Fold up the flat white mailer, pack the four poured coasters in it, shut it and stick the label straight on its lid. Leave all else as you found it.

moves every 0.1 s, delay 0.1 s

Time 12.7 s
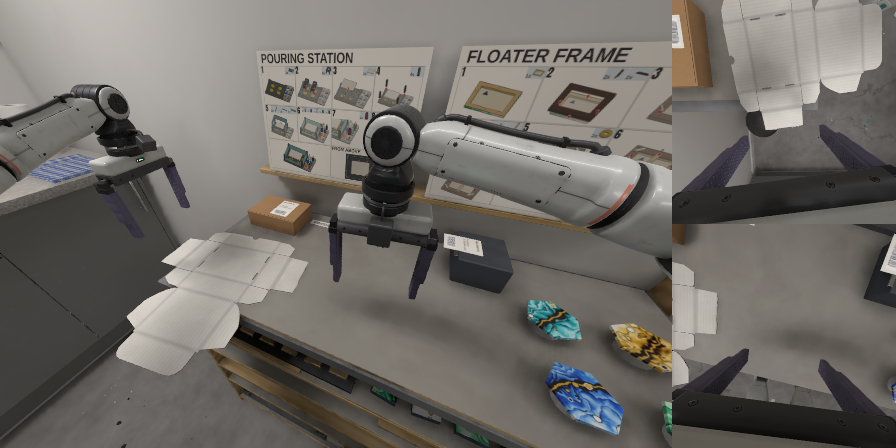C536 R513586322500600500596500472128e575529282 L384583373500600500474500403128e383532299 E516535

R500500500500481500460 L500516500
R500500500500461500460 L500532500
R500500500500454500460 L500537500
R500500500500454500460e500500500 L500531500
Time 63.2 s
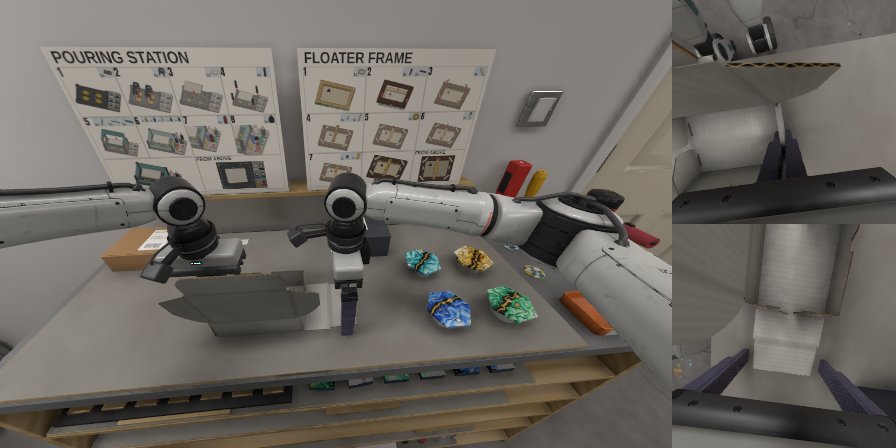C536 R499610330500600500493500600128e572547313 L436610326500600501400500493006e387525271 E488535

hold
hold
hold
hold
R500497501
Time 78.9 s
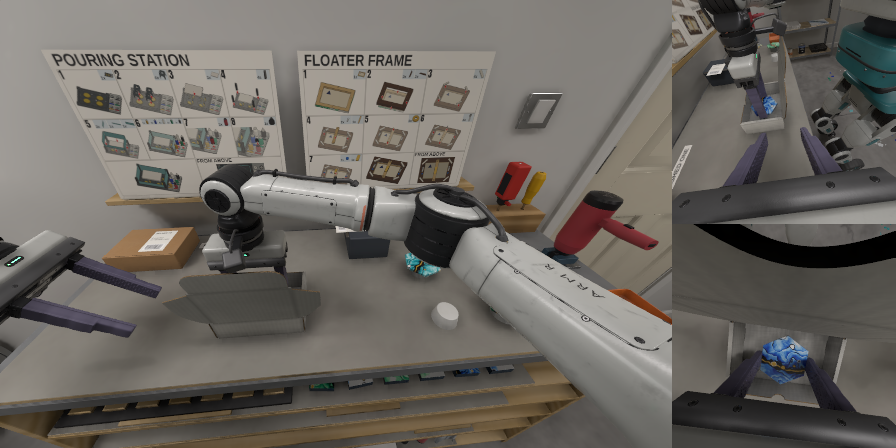C536 R457607326500600500400500492079e530544311 L416585308576564506508500400060e361535229 E488535

R500506500
hold
hold
hold
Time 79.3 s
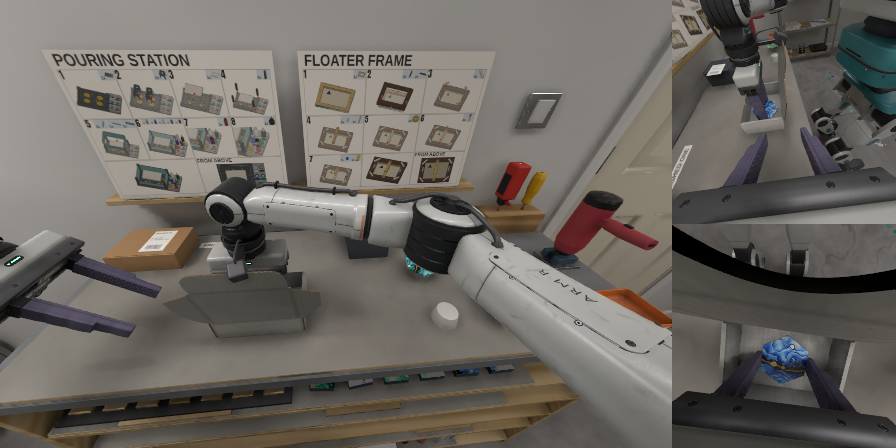C536 R457611326500600500400500492086e530546311 L416584308576564506508500400060e361535229 E488535

hold
R500496500
R500480500
R502462500
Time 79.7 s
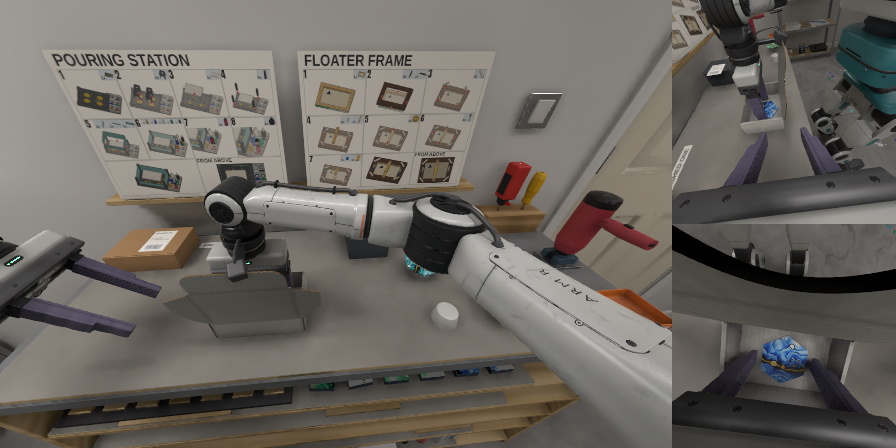C536 R457610326500600500400500492098e530546311 L416584308576564506508500400060e361535229 E488535

R510457503
R521463507500501500506e518480505
R536480511500502500500e535487508
R548495514500502500500 Le500500499
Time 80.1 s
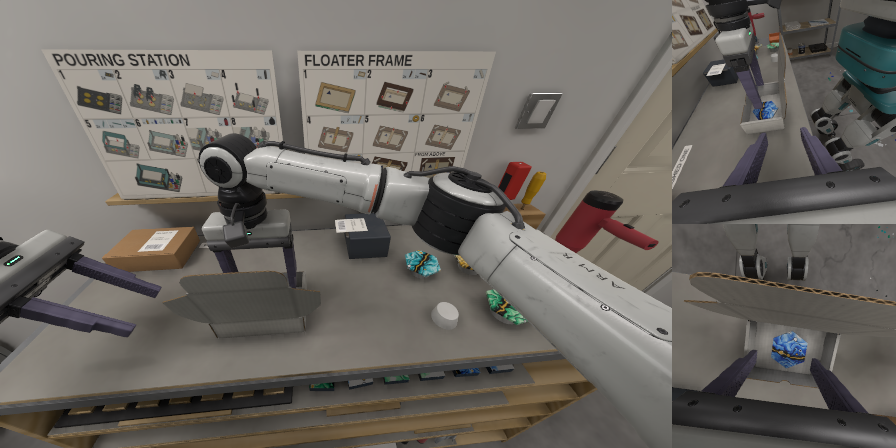C536 R461593328500600500400500492098e534537312 L416584308576564506508500400060e361535229 E488535

R553501516500502500500
R553502516499503500500
R553502516499503499500
R553502516500502499500
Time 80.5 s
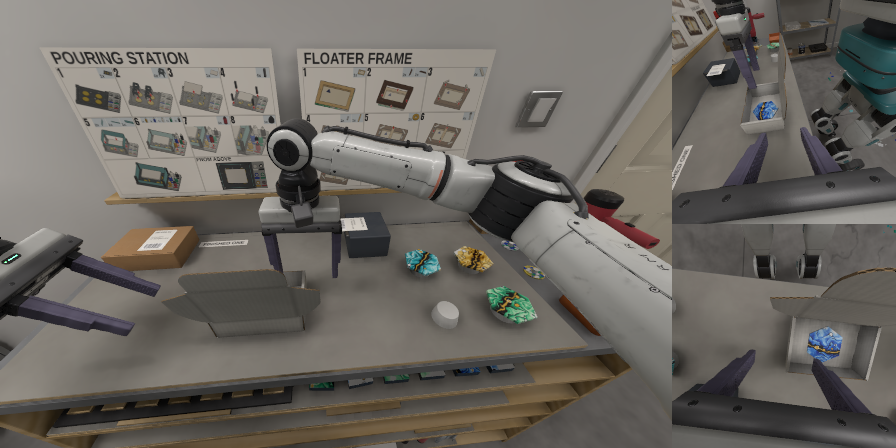C536 R483592335499600500400499496104e555537315 L416584308576564506508500400060e361535229 E488535

R553502516500502499500
R553501517500503500500
R553500517500503500500
R553500516499503499500
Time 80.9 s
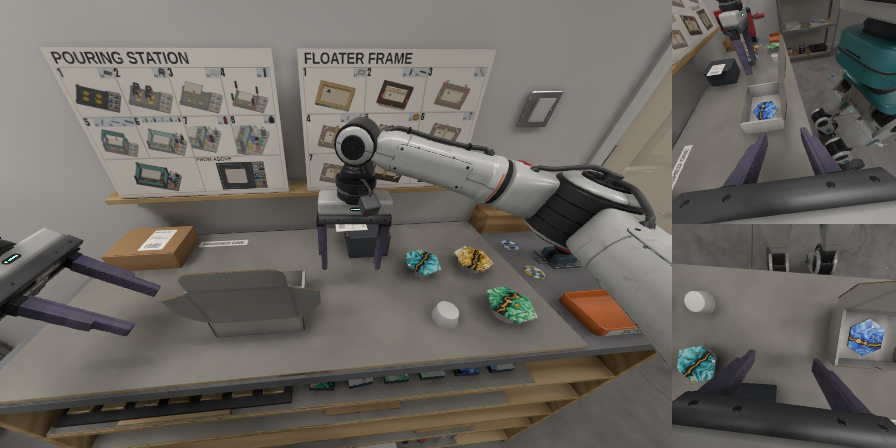C536 R506592342499600500400499500104e575539313 L416584308576564506508500400060e361535229 E488535

R553501516499503499500e533497487
R552501516500504500500
R553499516501504500500
R551500515500503499500
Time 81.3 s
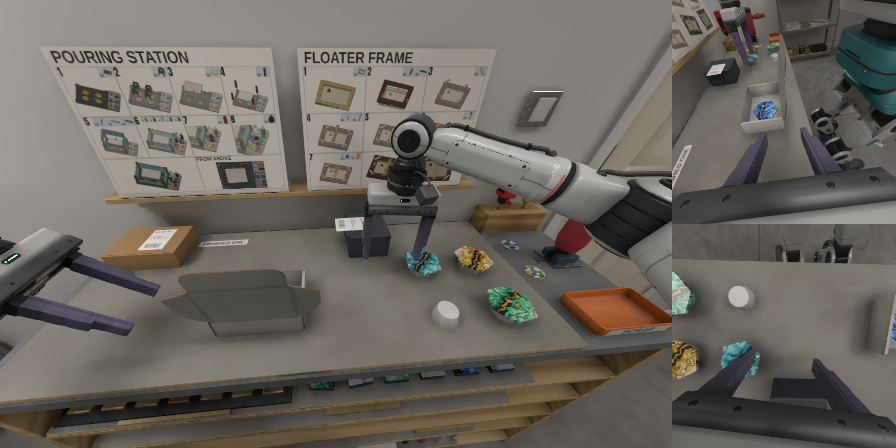C536 R530592349499600500400499505104e591539307 L416583308576564506508500400060e361535229 E488535

R540506512500502499500
R527512509
R517511506500501499500
R511507504
